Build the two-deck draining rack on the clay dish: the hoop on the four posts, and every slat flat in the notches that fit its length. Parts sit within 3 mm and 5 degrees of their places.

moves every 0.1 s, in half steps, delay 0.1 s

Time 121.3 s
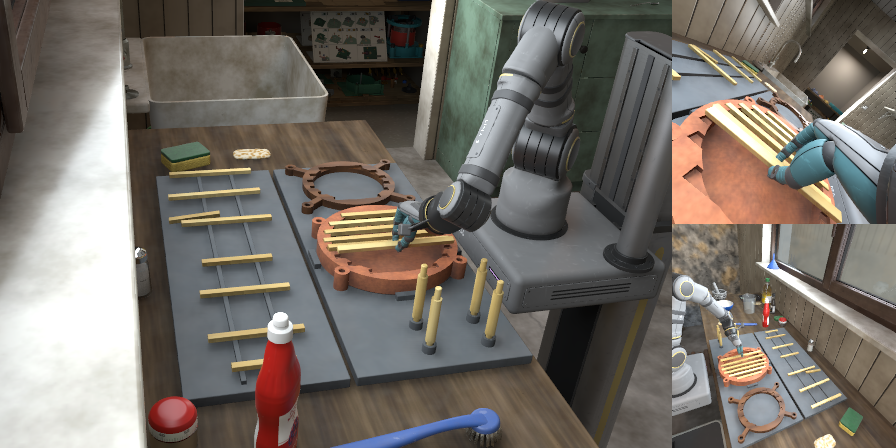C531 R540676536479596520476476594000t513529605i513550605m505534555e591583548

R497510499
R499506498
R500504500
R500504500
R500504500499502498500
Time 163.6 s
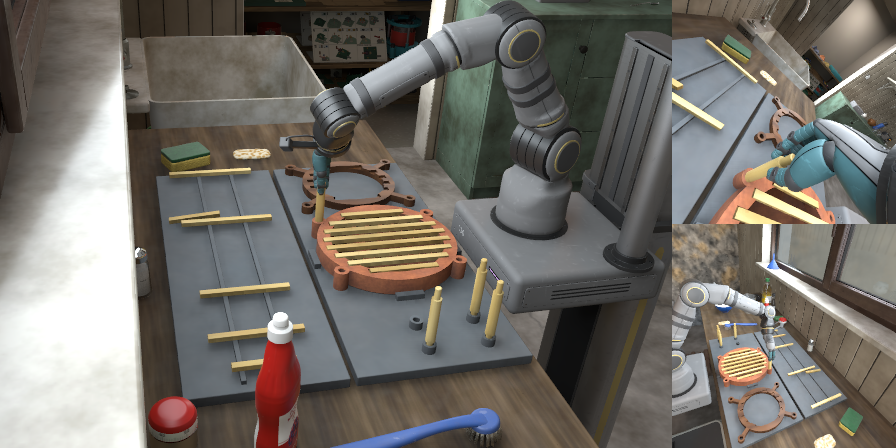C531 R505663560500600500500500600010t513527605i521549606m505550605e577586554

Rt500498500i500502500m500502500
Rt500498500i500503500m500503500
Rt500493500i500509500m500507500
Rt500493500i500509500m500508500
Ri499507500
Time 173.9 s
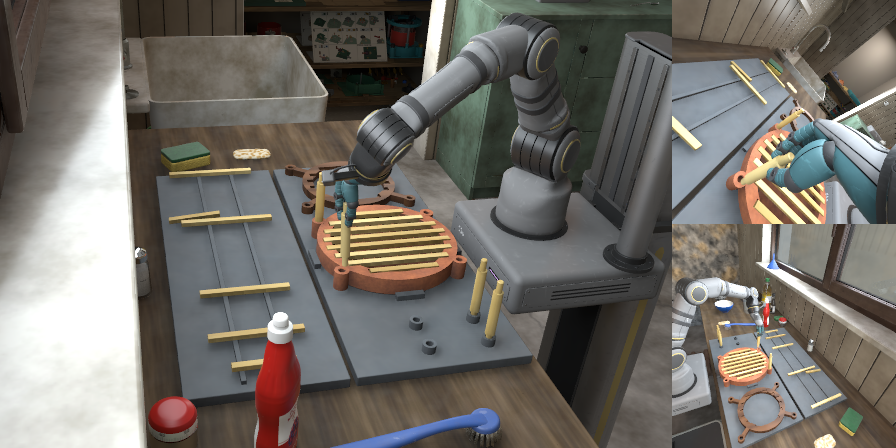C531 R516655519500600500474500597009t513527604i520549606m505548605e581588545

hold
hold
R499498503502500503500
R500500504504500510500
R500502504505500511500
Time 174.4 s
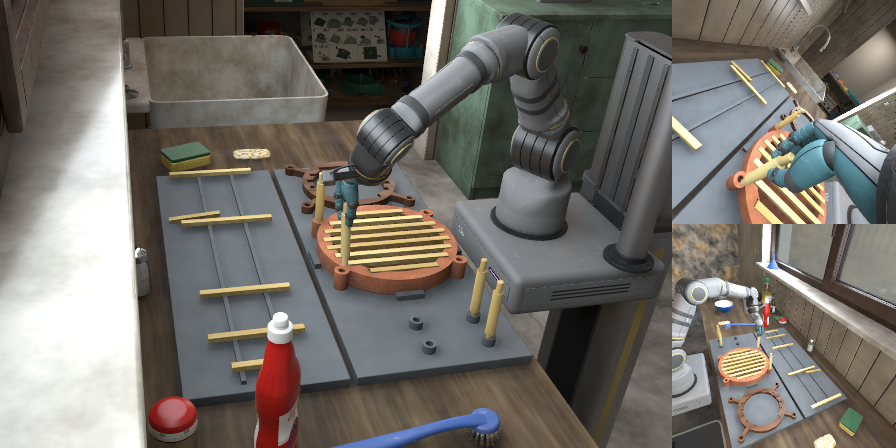C531 R516655519500600500474500597009t513527604i520549606m505548605e581588545

R502508503
R499510503
R498512501
R498512501
R499512503
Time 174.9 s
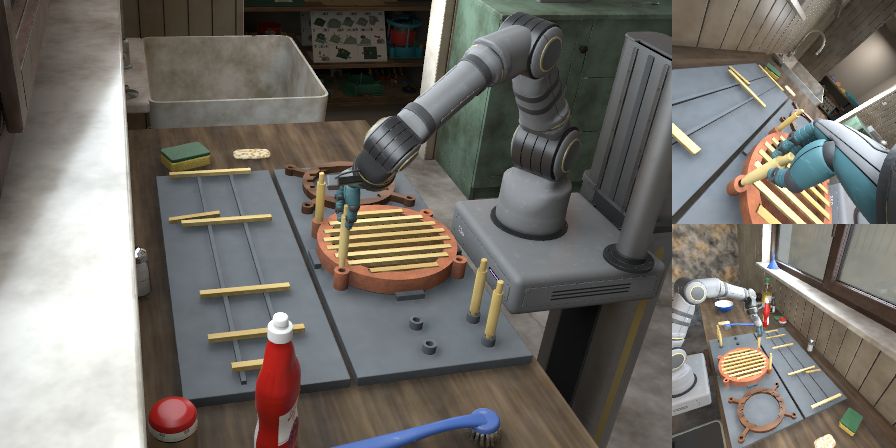C531 R516656519495600502474496597009t513527604i520549606m505548605e582587545

R501512502
R499512503
R498512501
R498512501
R498512501
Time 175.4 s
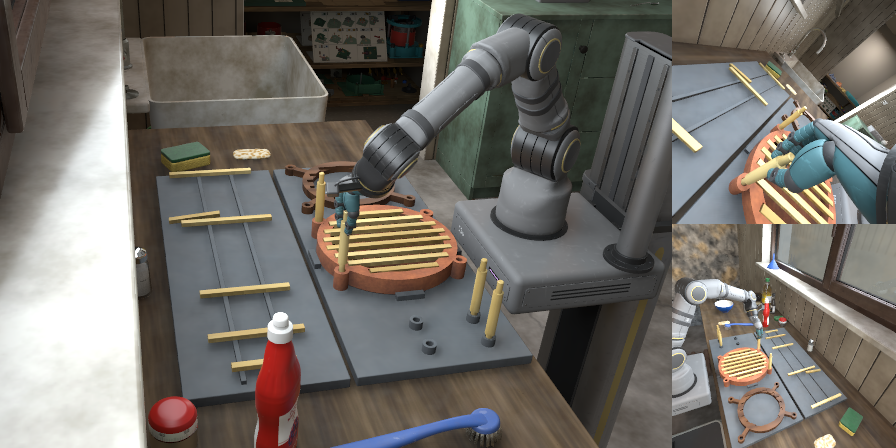C531 R516659519495600502475496597009t513527604i520549606m505548605e582588544

R501514502
R501512502
R499510503
R498508501
hold
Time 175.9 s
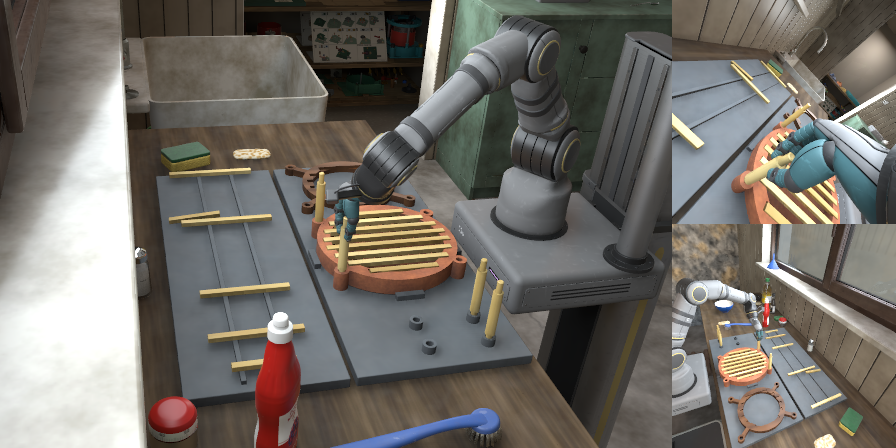C531 R516662519495600502474496597009t513527604i520549606m505548605e581589544

hold
hold
Rt501505499i499496499m500498499
Rt500502500i500499500m500499500
R499498503t500499500i500501500m500501500
Rt500499500i500501500m500502500
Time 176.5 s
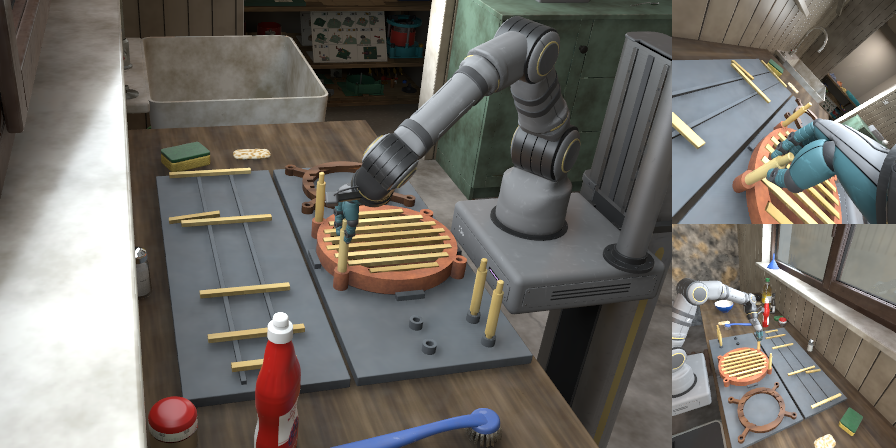C531 R516663519495600502475496597010t513526604i520549606m505548605e581589543

Rt500498500i500502500m500502500
Rt500498500i500503500m500503500
Rt500495500i500507500m500507500
Rt500493500i500510499m500510500
Rt500495500
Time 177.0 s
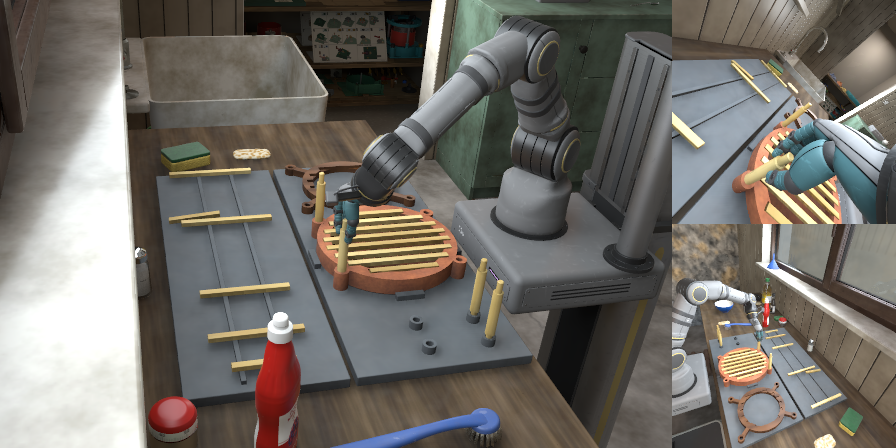C531 R516662519495600502474496597017t512523605i520553606m505552605e581589543

Ri500504500m500505500
Ri500501500
hold
hold
hold
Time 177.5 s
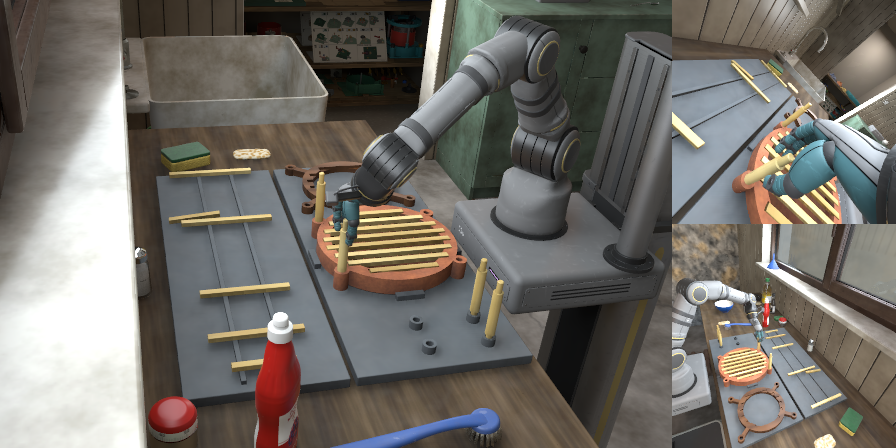C531 R516662519495600502475496597030t512518605i520561605m505560605e581589543

R498498501
R498494501
R498490501
R501482502
R501472502
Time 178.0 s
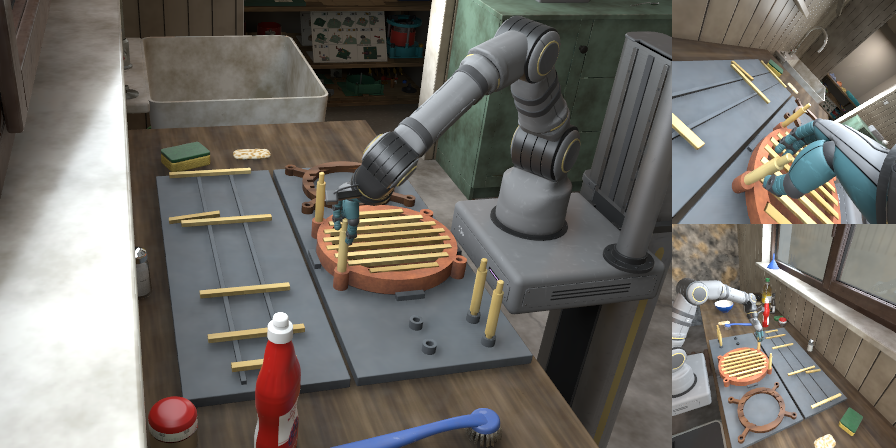C531 R516662519495600502474496597030t512518605i520561605m505561605e581589544

R501452502
R506434499500498500500
R530424491499492498500
R559426482499486498500
R586442472500480496500
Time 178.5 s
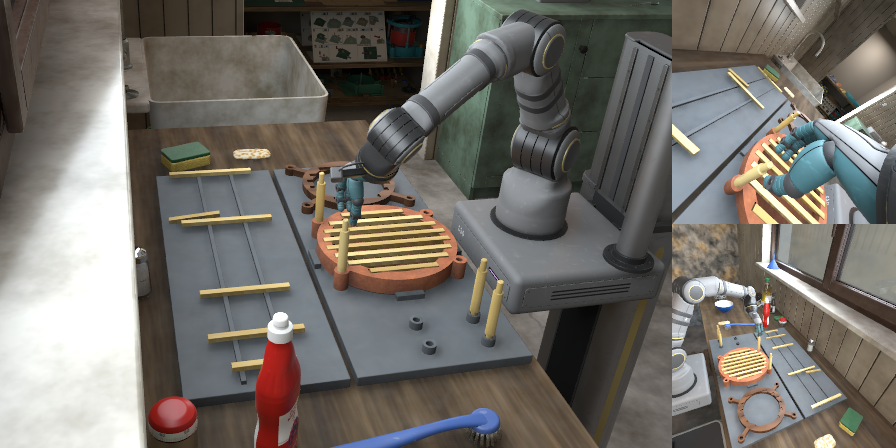C531 R517651519495600502473497596030t512518605i520561605m505561605e584586546

R601458465500478496500
R609476463500478496500
R611486462500480496500
R613496462500480496500
R612504463501480497500
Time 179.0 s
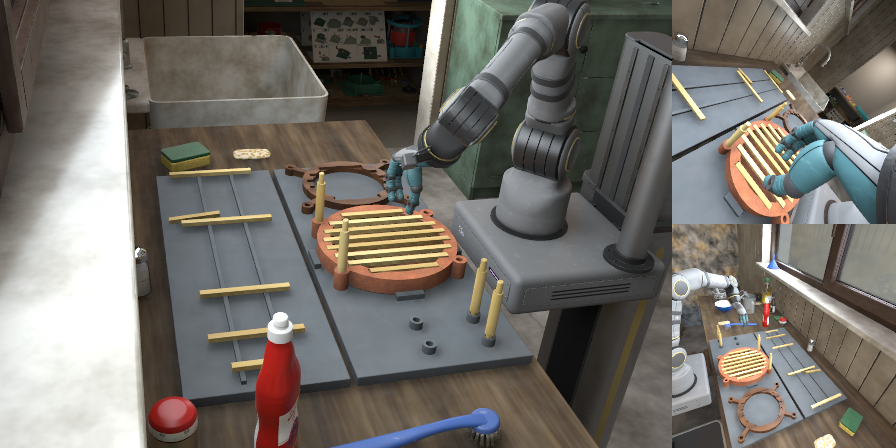C531 R539642511497600501458498591030t512518605i520561605m505561605e595580553

R611516462499480498500
R607526464500480496500
R593538468500480496500
R577548476500484496500
R549552484498490497500
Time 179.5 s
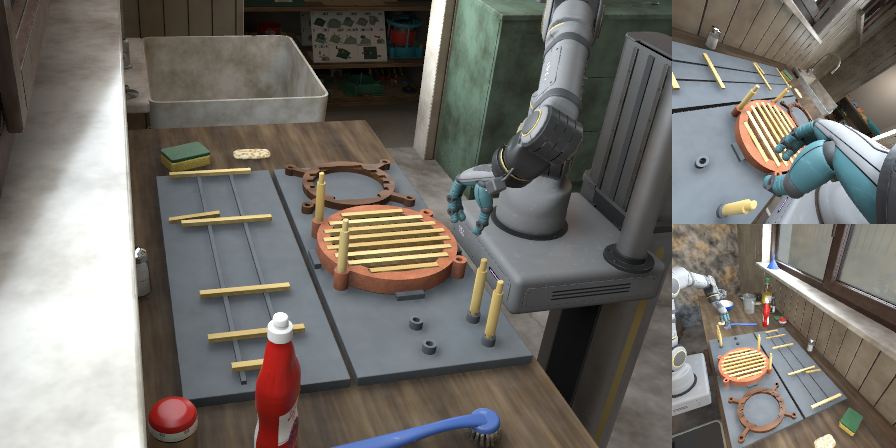C531 R563646503499600500445499583030t512518605i520561605m505561605e601579555

R525546494499494498500
R506532499
R500520500
hold
hold
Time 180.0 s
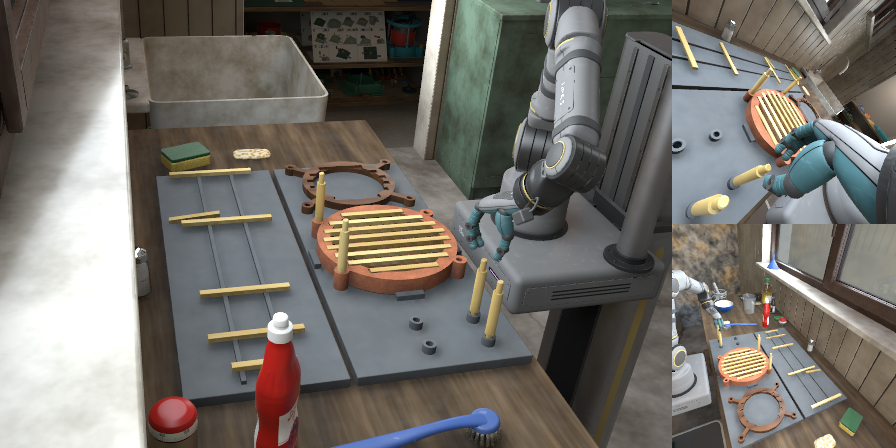C531 R570655500500600500440500580030t512518605i520561605m505561605e601579553

hold
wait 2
R498510504
R496522505
R496534505
R497540502
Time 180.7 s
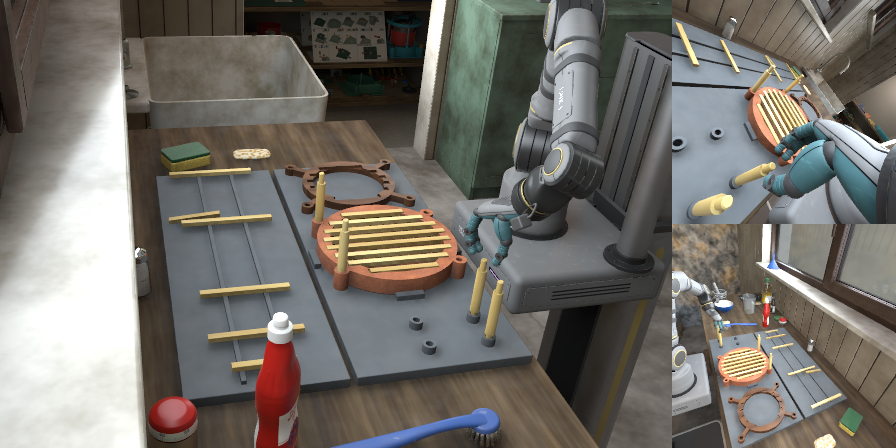C531 R570657501500600500440500580030t512518605i520561605m505561605e601580552

R498540501499502498500
R499536503
R499526503
R498518501500500500500
hold
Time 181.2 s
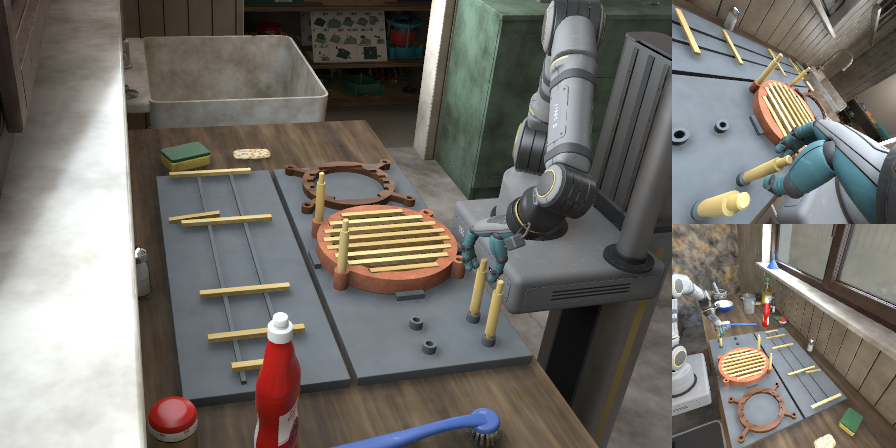C531 R570666501500600500441500581030t512518605i520561605m505561605e600581549

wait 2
Rt500504500i500497500m500497500
Rt500506500i500495500m500495500
Ri500495500m500495500
Rt500505500i500495500m500495500
Rt500504500i500495500m500495500
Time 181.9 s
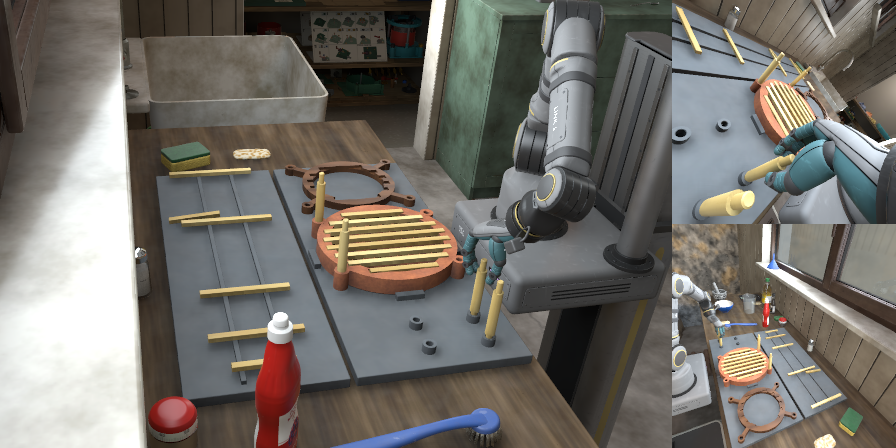C531 R570666501500600500441500581021t512523605i520556605m505556605e599581548

Rt500505500i500495500m500495500
Rt500505500i500494500m500495500
Rt500505500i500494500m500495500
Rt500502499i499499499m500499499
Rt501506498i499498499m500498499
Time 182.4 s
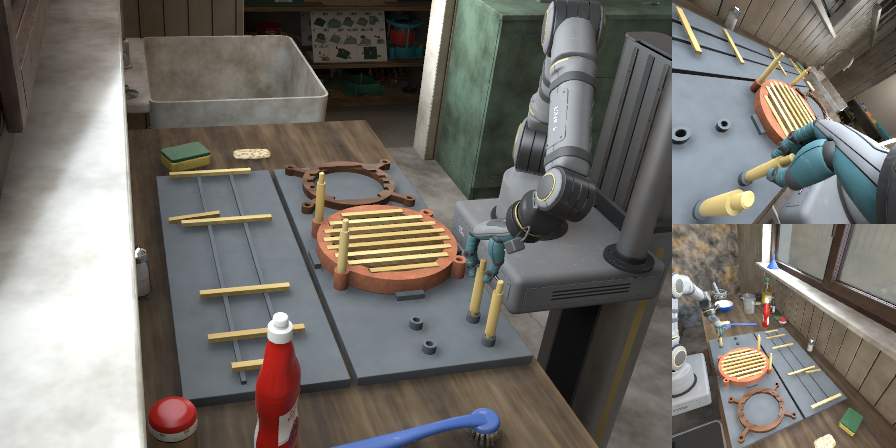C531 R570666501500600500441500581011t512527605i521550606m505551606e599581548

Rt501511496i499497498m500497498
Ri499495499m500496498
Ri499495498m500495498
R499494503i499494498
R499488503
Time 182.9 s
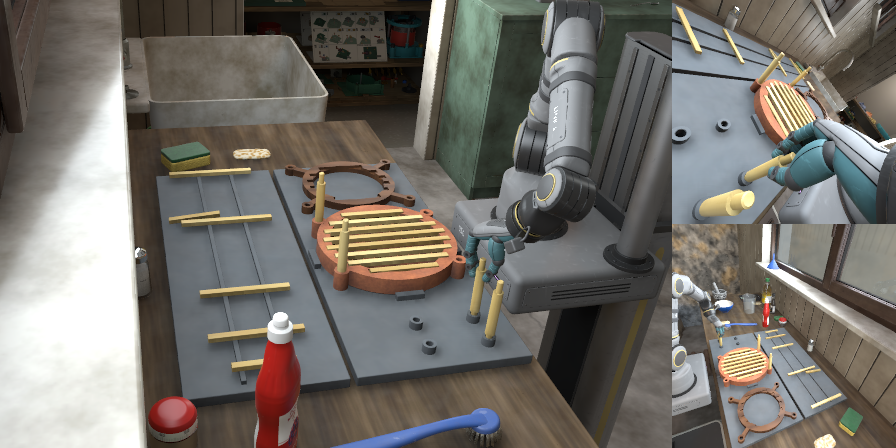C531 R570666501500600500441500581009t513529604i520550606m506550605e599581548

R499474503
R498460504
R497442511500504500500
R496430524500510500500
R494430551500520500500
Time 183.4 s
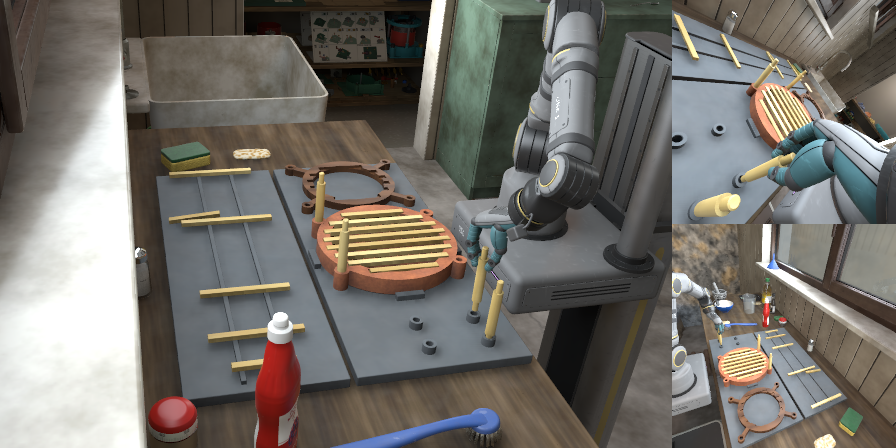C531 R570660501500600500441500581009t513528604i521550605m506550605e601580552

R494438577500528500500
R493456599500532500500
R494472607502534499500
R494494607502536499500
R493510599502534499500
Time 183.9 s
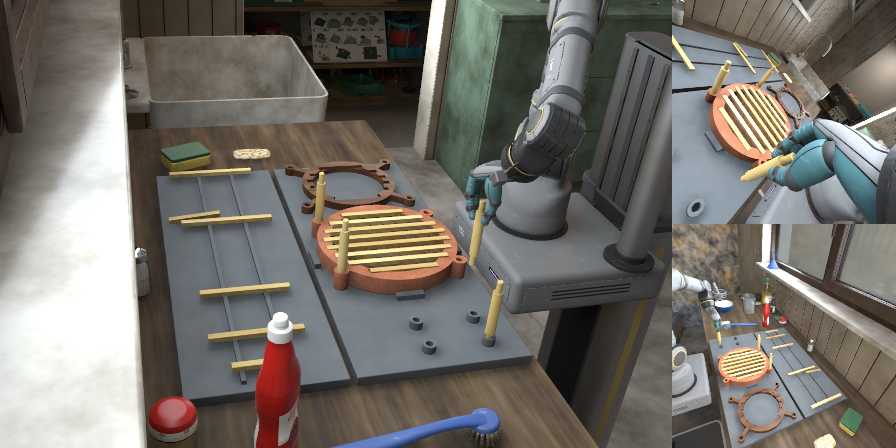C531 R569648515500600499456501590009t513528604i521550605m506550605e605577566

R494528574500526500500
R495536548500518500500
R497534525
R497524511
R499512503
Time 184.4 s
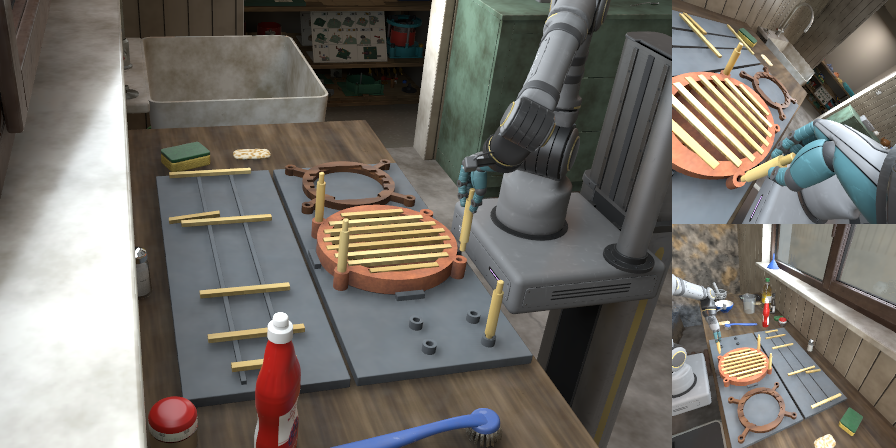C531 R568652532500600499475501597009t513528604i521550605m506550605e608576573

hold
hold
R498500501
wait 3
Rt502509498m499495498
hold
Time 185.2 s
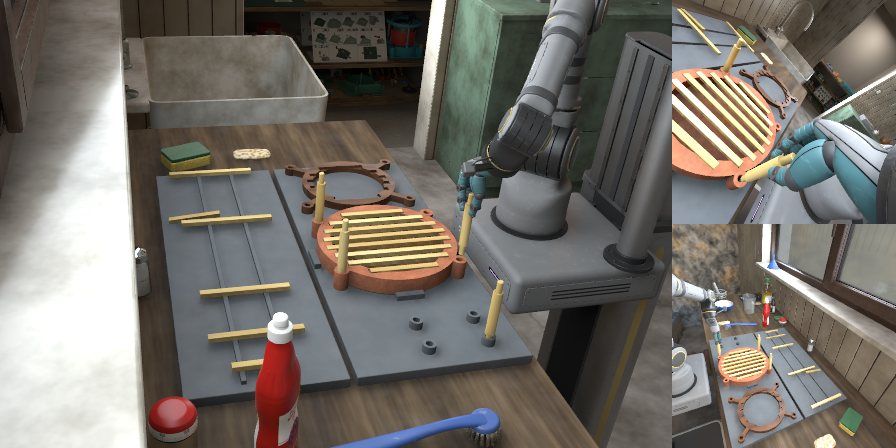C531 R568655533500600499476501597009t513528604i521550605m506550605e608576573

hold
hold
Rt501509497
Rt500509497m500496498
hold
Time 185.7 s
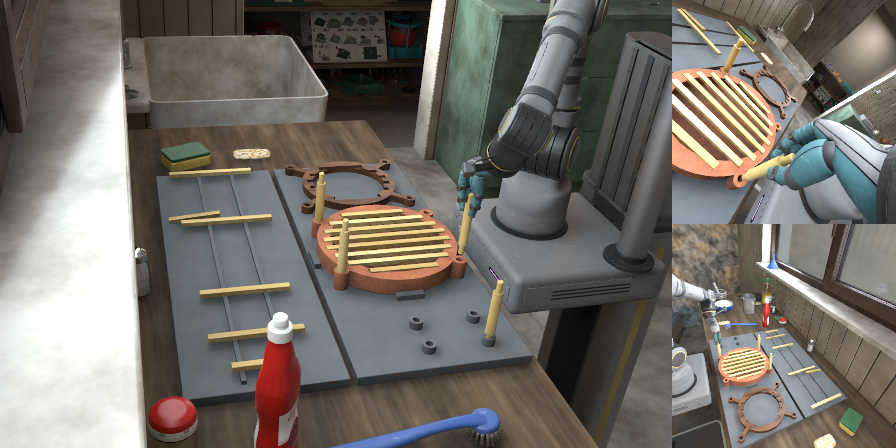C531 R568655533500600499476501597009t513528605i521550605m505549605e608576573

hold
hold
R498502501
R497506502
R496510500502500499500
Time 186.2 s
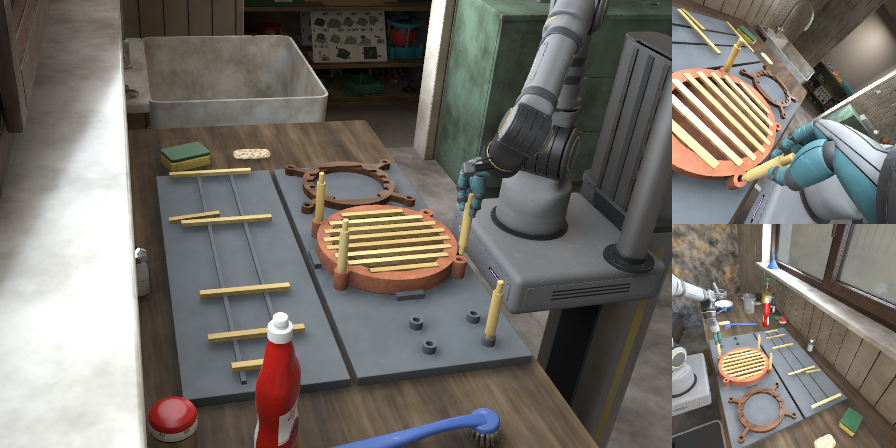C531 R568655532500600499476501597009t513528604i521550605m505550605e608576573

R496512500
R498512501
R498512501
R498512501
R498512501
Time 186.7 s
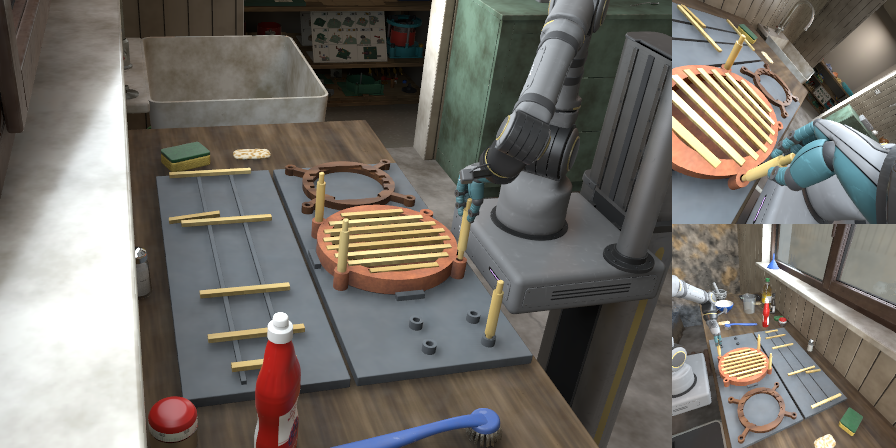C531 R568658532500600500476500597009t513528604i521550605m505550605e607576571

R498512501
R498512501
R498514501
R498514501
R498512501
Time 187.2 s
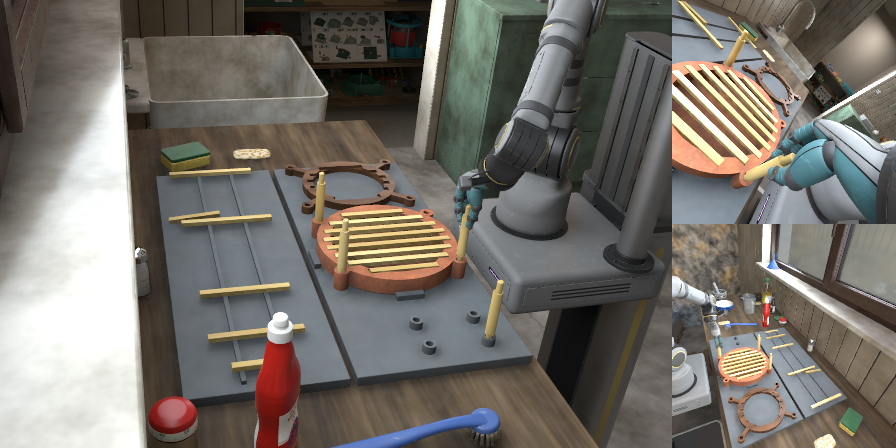C531 R568661532500600500476500597009t513528604i521550605m505550605e606576570

R498510501
R498508501
hold
hold
hold
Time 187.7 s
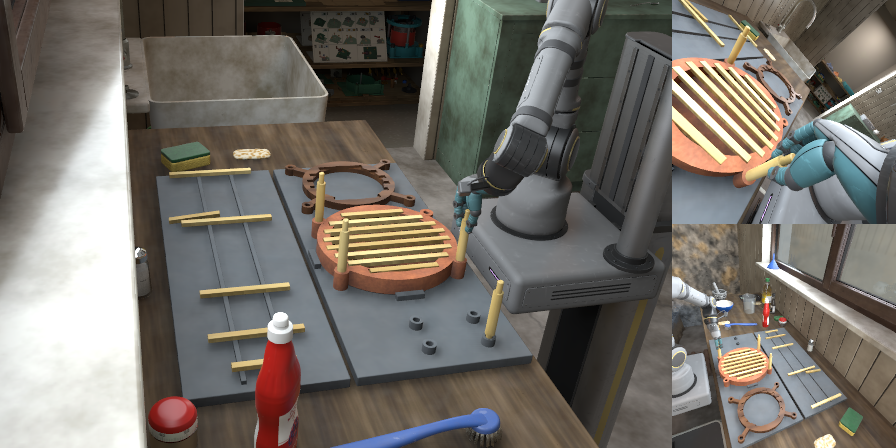C531 R568663532500600500476500597009t513528604i521550605m505550605e606576569

Rt501506498i499496499m500497499
Rt500501500i500499500m500499500
Rt500499500i500501500m500501500
Rt500499500i500502500m500502500
Rt500498500i500502500m500502500
Rt500498500i500503500m500503500
Rt500494500i500507500m500506500
Rt500493500i500508500m500508500
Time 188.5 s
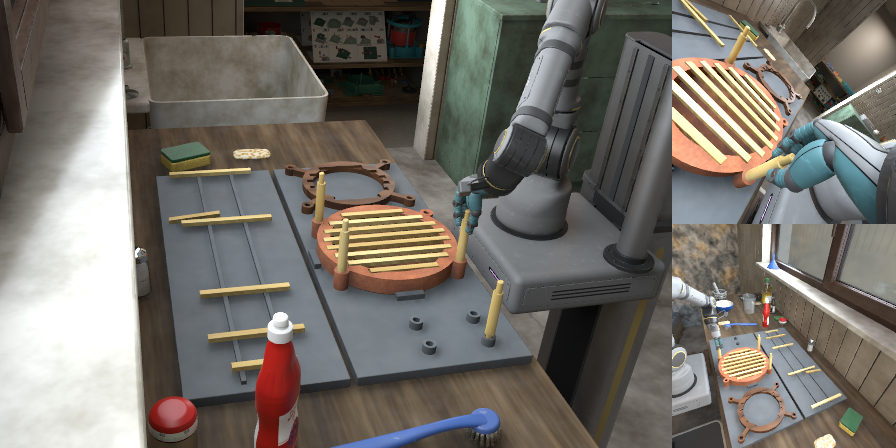C531 R568663532500600500476500597014t513525605i521552606m505552605e606576569

Ri499506500
hold
hold
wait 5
R498498501
R498494501
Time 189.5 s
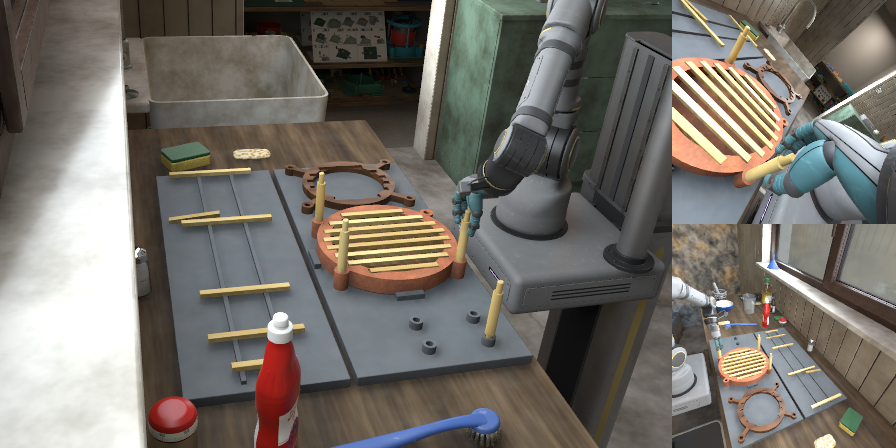C531 R568663532500600500476500597029t513519605i520560606m505560605e606576569

R498490501
R498480501
R498468501
R498446501
R501432490500496500500
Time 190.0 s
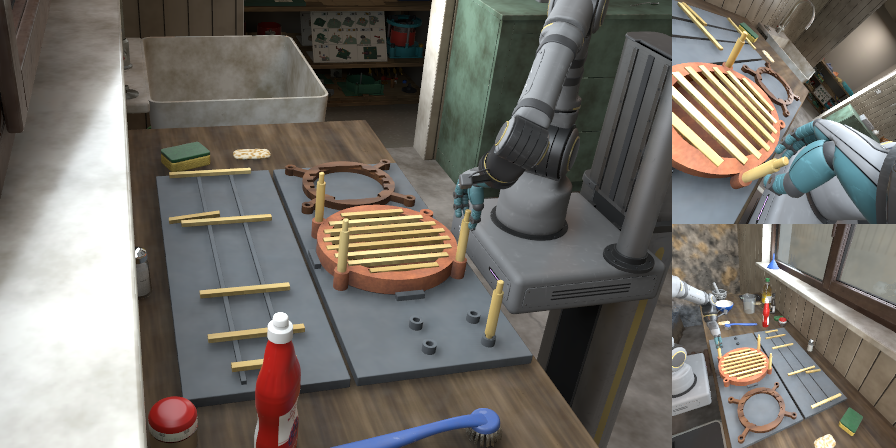C531 R568659532500600500476500597029t513519605i520560606m505560605e607576570

R505426462500488500500
R506434430500480500500
R509450405500476500500
R512468391500474500500
R514486386500474500500
